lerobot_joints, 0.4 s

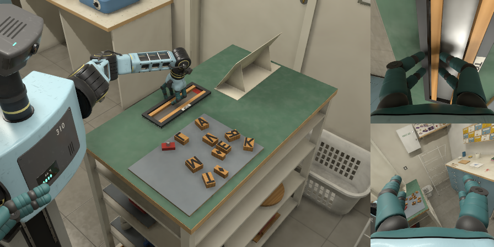R joints 27 53 42 128 -70 82 -71, 368 -273 551, 66 75 -10, 68 -65 -34, 112, tips 19 -66 131, 19 66 131, -19 66 131, -19 -66 131. L joints -51 53 55 74 -124 88 -64, 117 715 27, -22 9 -97, 91 -34 -24, 26, tips 18 21 131, 19 -21 131, -19 -21 131, -19 21 131. Torso joints 781. Base. Camera 659 -486 1032, -28 70 -66, 93 37 0
{"right_j1.pos": 27.3, "right_j2.pos": 52.9, "right_j3.pos": 41.6, "right_j4.pos": 127.8, "right_j5.pos": -69.6, "right_j6.pos": 82.0, "right_j7.pos": -70.5, "right_grip.pos": 100, "right_thumb_x.pos": 18.6, "right_thumb_y.pos": -65.8, "right_thumb_z.pos": 131.2, "right_index_x.pos": 18.6, "right_index_y.pos": 65.7, "right_index_z.pos": 131.2, "right_middle_x.pos": -18.6, "right_middle_y.pos": 65.7, "right_middle_z.pos": 131.2, "right_ring_x.pos": -18.6, "right_ring_y.pos": -65.7, "right_ring_z.pos": 131.2, "left_j1.pos": -50.7, "left_j2.pos": 53.0, "left_j3.pos": 54.6, "left_j4.pos": 74.5, "left_j5.pos": -123.5, "left_j6.pos": 87.9, "left_j7.pos": -63.6, "left_grip.pos": 23, "left_thumb_x.pos": 18.2, "left_thumb_y.pos": 20.8, "left_thumb_z.pos": 130.6, "left_index_x.pos": 18.6, "left_index_y.pos": -21.3, "left_index_z.pos": 131.2, "left_middle_x.pos": -18.6, "left_middle_y.pos": -20.8, "left_middle_z.pos": 130.6, "left_ring_x.pos": -18.6, "left_ring_y.pos": 21.0, "left_ring_z.pos": 130.8, "t1.pos": 780.9, "forward.pos": 0.0, "left.pos": 0.0, "turn_left.pos": 0.0}

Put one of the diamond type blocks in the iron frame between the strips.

{"right_j1.pos": 27.3, "right_j2.pos": 52.8, "right_j3.pos": 41.7, "right_j4.pos": 127.9, "right_j5.pos": -69.6, "right_j6.pos": 82.1, "right_j7.pos": -70.5, "right_grip.pos": 100, "right_thumb_x.pos": 18.6, "right_thumb_y.pos": -65.8, "right_thumb_z.pos": 131.2, "right_index_x.pos": 18.6, "right_index_y.pos": 65.7, "right_index_z.pos": 131.2, "right_middle_x.pos": -18.6, "right_middle_y.pos": 65.7, "right_middle_z.pos": 131.2, "right_ring_x.pos": -18.6, "right_ring_y.pos": -65.7, "right_ring_z.pos": 131.2, "left_j1.pos": -47.8, "left_j2.pos": 51.0, "left_j3.pos": 55.8, "left_j4.pos": 74.0, "left_j5.pos": -126.9, "left_j6.pos": 89.6, "left_j7.pos": -65.9, "left_grip.pos": 23, "left_thumb_x.pos": 18.2, "left_thumb_y.pos": 20.9, "left_thumb_z.pos": 130.5, "left_index_x.pos": 18.6, "left_index_y.pos": -20.2, "left_index_z.pos": 130.8, "left_middle_x.pos": -18.6, "left_middle_y.pos": -20.3, "left_middle_z.pos": 130.5, "left_ring_x.pos": -18.6, "left_ring_y.pos": 21.0, "left_ring_z.pos": 130.8, "t1.pos": 781.4, "forward.pos": 0.0, "left.pos": 0.0, "turn_left.pos": 0.0}
